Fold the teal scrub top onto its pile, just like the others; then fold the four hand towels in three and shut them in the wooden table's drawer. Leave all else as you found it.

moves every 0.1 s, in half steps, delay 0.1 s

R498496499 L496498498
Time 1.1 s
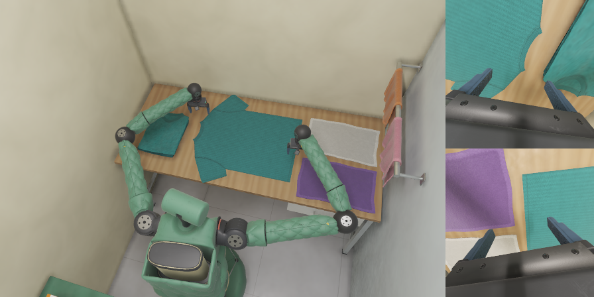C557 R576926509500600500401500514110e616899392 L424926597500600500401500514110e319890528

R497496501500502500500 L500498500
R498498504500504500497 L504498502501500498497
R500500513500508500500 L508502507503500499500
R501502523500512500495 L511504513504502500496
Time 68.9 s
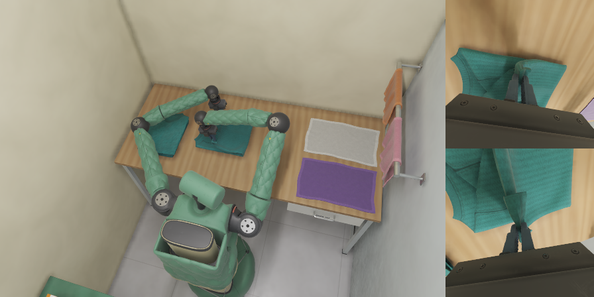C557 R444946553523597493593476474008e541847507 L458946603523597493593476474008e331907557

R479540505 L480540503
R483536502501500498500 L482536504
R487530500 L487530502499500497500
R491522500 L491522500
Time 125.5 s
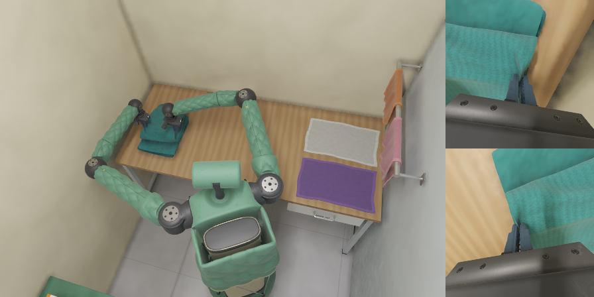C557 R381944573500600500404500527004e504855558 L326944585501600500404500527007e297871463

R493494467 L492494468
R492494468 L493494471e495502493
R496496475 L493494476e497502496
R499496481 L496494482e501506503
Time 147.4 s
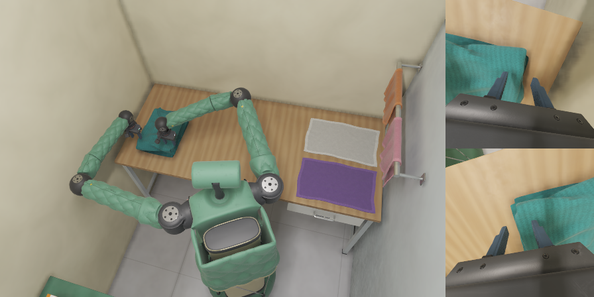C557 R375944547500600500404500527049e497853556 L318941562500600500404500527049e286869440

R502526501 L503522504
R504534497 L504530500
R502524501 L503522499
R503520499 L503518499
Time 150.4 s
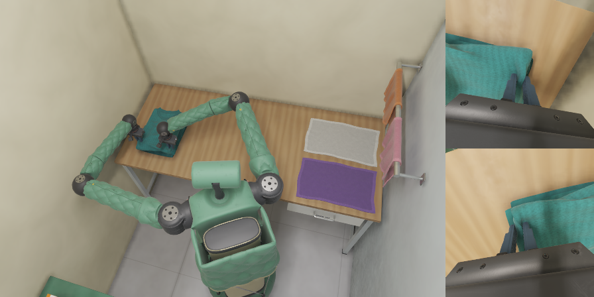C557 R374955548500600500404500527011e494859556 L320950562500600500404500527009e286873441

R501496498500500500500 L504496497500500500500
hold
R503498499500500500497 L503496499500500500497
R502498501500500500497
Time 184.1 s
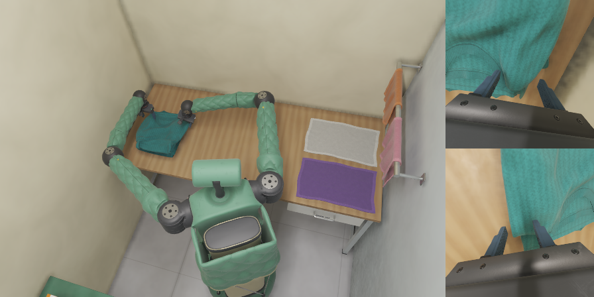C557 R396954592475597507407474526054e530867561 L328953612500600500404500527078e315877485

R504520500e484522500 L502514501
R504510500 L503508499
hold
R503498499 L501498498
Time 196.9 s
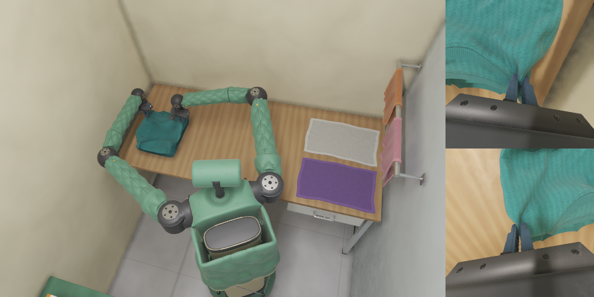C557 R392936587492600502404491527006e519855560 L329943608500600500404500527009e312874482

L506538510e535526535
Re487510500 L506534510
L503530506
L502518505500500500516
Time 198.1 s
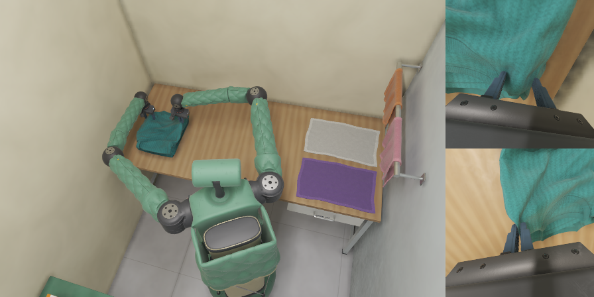C557 R392936587492600502404491527006e519854560 L330952611500600501404500527055e315877485

L504490497
hold
hold
hold
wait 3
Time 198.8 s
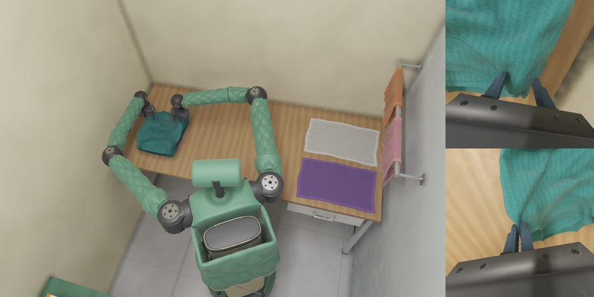C557 R392936587492600502404491527006e519854560 L330951611500600501404500527055e315876485

hold
L504498497500500500493
L504502497500500500486
L504504497
L504502497
hold
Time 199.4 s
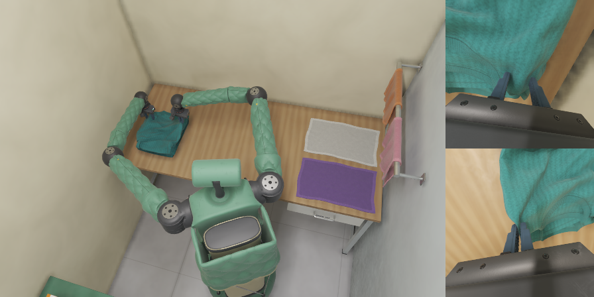C557 R392936587492600502404491527006e519854560 L330953611500600500404500527041e315877485

L503496499499500502490
L503496499499500502490
L504496497500500500503
hold
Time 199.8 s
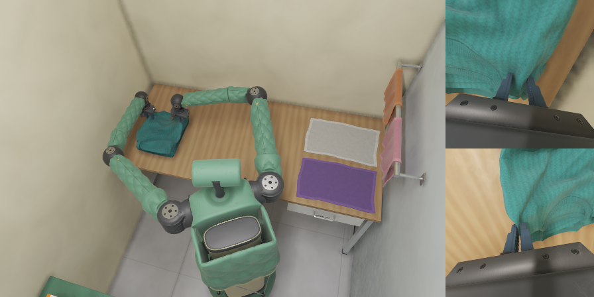C557 R392936587492600502404491527006e519854560 L331953611500600500404500527034e316877485

hold
L504496497500500500491
hold
hold
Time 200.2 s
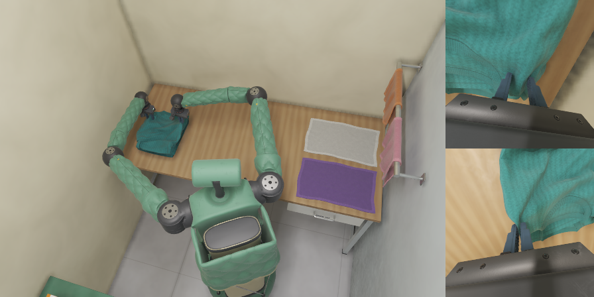C557 R392936587492600502404491527006e519854560 L331953611500600500404500527025e315877485

hold
L504496497500500500494
hold
L504496497500500500493
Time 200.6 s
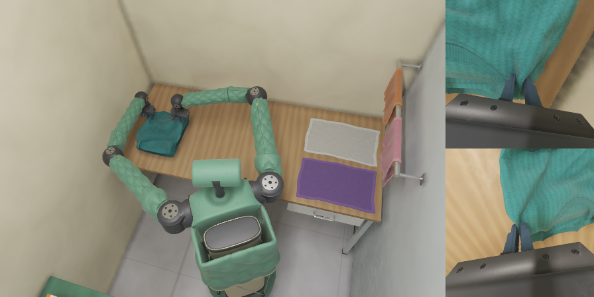C557 R392936587492600502404491527006e519854560 L331953611500600500404500527014e315877485

L505494498
L505494498500500500493
L504496497502502501493
L504496497502502501495
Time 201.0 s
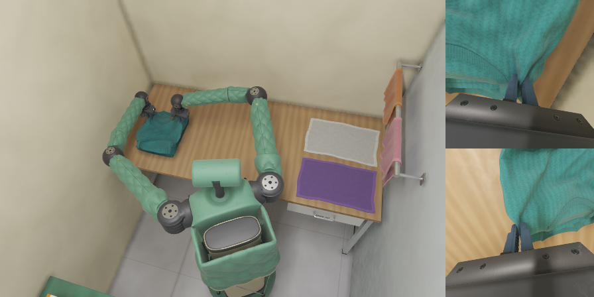C557 R392936587492600502404491527006e519854560 L331953611500600500404500527010e315877485

L504496497500500500495
L504496497500500500495
L504498497500500500500
hold
L503496499
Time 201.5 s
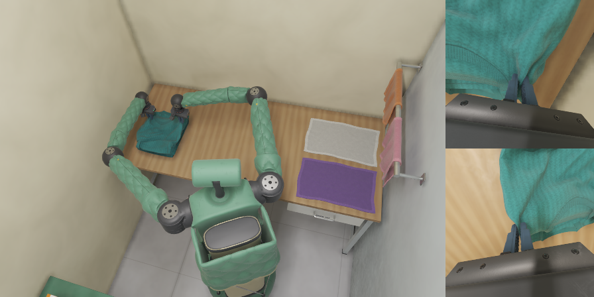C557 R392936587492600502404491527006e519854560 L331953611500600500404500527010e315877485

hold
hold
L502486496
L499476493
L499466490
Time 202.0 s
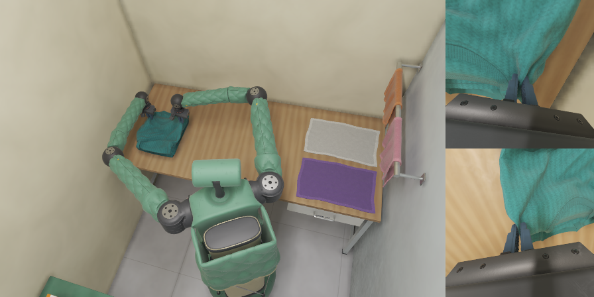C557 R392936587492600502404491527006e519854560 L331951611500600500404500527010e315876484

L498460487
L496456486
L496454486
L498454487e509486512
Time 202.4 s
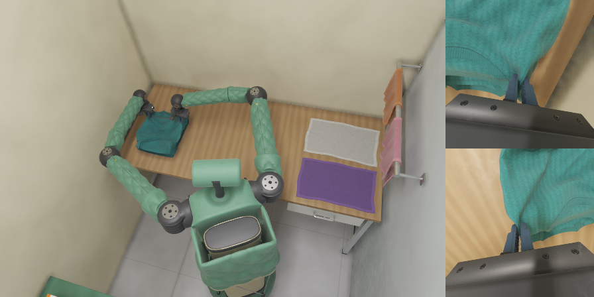C557 R392936587492600502404491527006e519854560 L330944608500600501404500527010e312873482

L498456487
L497464489
L498472492
L500484496
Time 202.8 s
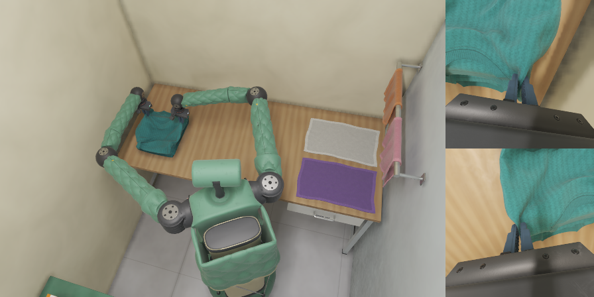C557 R392936587492600502404491527006e519855560 L329935606500600500404500527010e310869480

hold
hold
hold
L504496497
hold
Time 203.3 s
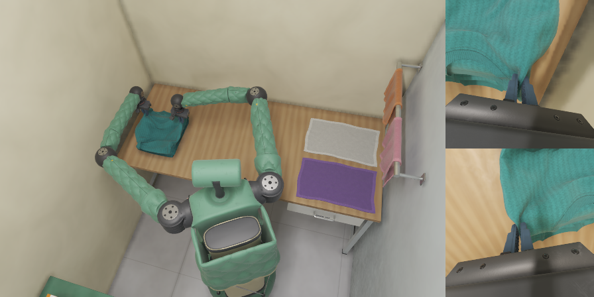C557 R392936587492600502404491527006e519855560 L329935606500600500404500527010e310869480

hold
hold
L504510502
L505528507
L505540512
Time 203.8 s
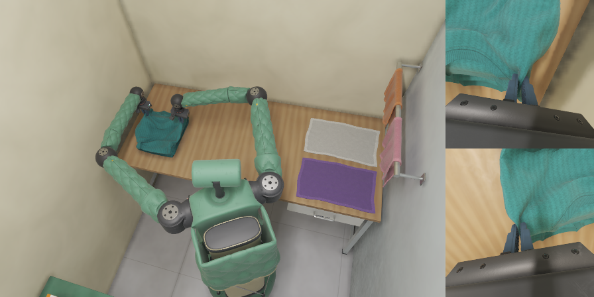C557 R392936587492600502404491527006e519855560 L329938607500600500404500527010e311871481

L502544513
L504542509
L505534507500500500520e533524532
hold
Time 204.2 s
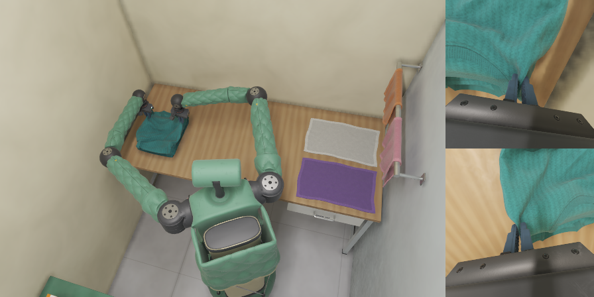C557 R392936587492600502404491527006e519855560 L330949610500600500404500527010e314875483

L503494499502500501540
L501486498502500501540
L501482498500500500540
L503486499500500500540
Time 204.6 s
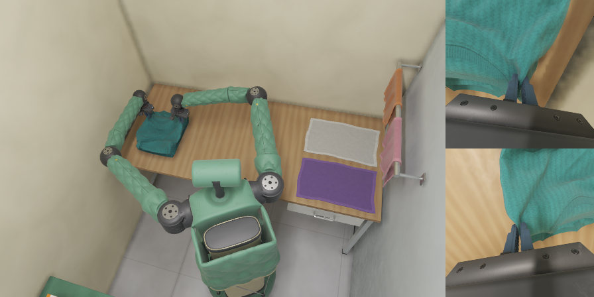C557 R392936587492600502404491527006e519855560 L330946610500600500404500527011e313874483

L503492499500500500540
L504496497500500500538
hold
hold
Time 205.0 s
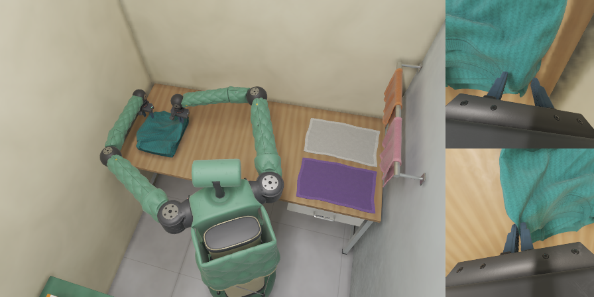C557 R392936587492600502404491527006e519855560 L330946610500600500404500527060e313874483

hold
hold
L501492498500502500500
R503494499 L499490497500506500500
R503492499 L498484495499508502500
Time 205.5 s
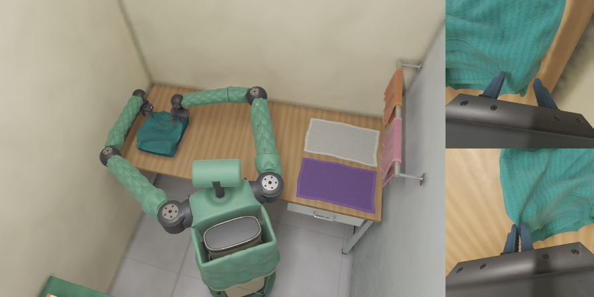C557 R392936587492600502404491527006e519855560 L329946610500600500404500529060e313874483

R502490496 L497478494499512502500
R500488496499500497500 L495472493500518500500
R500486496 L494468490500520500500
R498484495499500497500 L492462489500524500500
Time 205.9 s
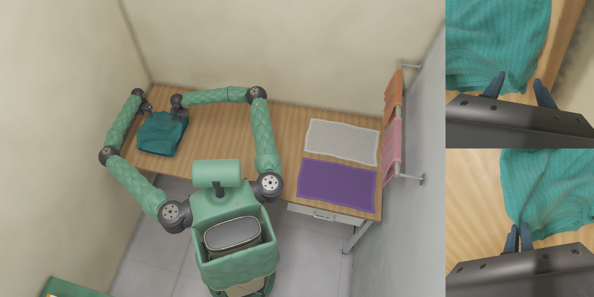C557 R392934587493600502404493527006e518853560 L328940608500600500409500542060e312872482

R498482495499500497500 L492460489500528500500
R497478494498500495500 L491460491500530500500
R497478494 L494462490500528500500
R497478494499500497500 L496464491500528500500e511492513
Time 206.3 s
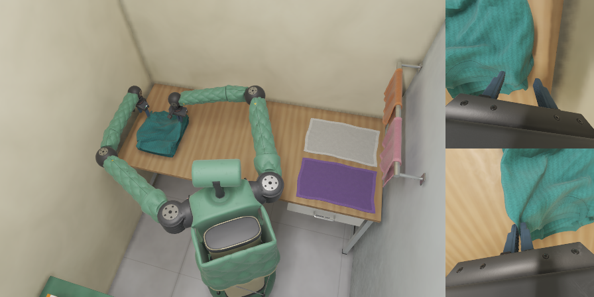C557 R391930586496600501404496527006e516851559 L326932606500600500420500561060e310869480

R498478495499500497500 L498466492500528500500e513492514
R498476495499500497500e478508499 L498466492500528500500e515494515
R498476495499500497500e471502498 L498468492500530500500
R497476494497500496500 L498472495499528502500
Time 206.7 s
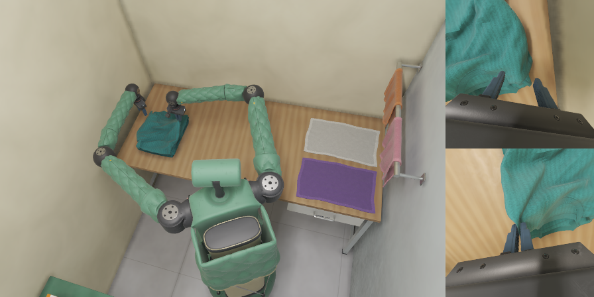C557 R390927585498600501404498527006e514849559 L325927605500600500434500575060e309865478

R495474493 L500474496499528502500
R496474491499500497500 L503476495500532500500
R496474491 L505476496500534500500
R493472492 L505476496500534500500
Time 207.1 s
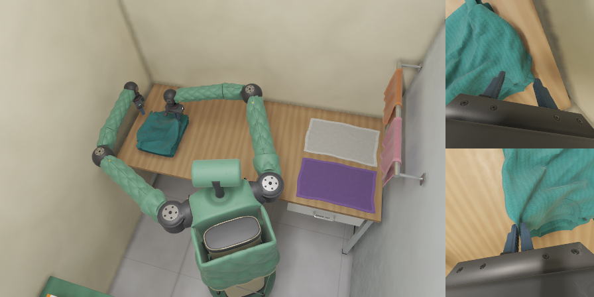C557 R388922584500600500404500527006e512846558 L324922605500600500453500588060e308864478

R495470493 L506476497500536500500
R495470493 L506478497500536500500e517500519
R494470490 L509480496500536500500e517498519
R492470489 L509480496502536501500e515500518
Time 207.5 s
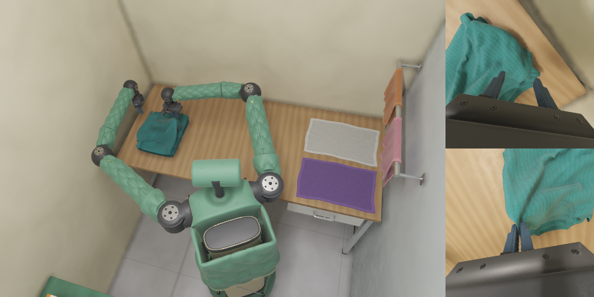C557 R386916582500600500404500527006e511843558 L325918604500600500479500598060e308862477

R492468489 L509482496500536500500
R491464491 L511482497500536500500
R492466489 L514484496500534500500
R492470489 L512486495500532500500
